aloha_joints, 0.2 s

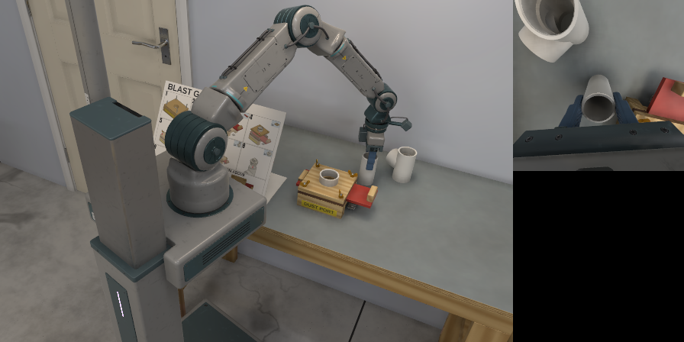R joints 0 56 -26 86 31 45 17, 621 -169 81, 0 0 -100, -83 -56 0, 48. Torso joints 597. Base. Camera -551 -699 944, 61 52 -59, 66 -75 2
[0.004, 0.986, -0.450, 1.495, 0.541, 0.785, 0.305, 0.43, 0.597, 0.000, 0.000, 0.000]

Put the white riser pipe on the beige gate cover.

[-0.018, 0.944, -0.480, 1.523, 0.547, 0.807, 0.296, 0.33, 0.597, 0.000, 0.000, 0.000]
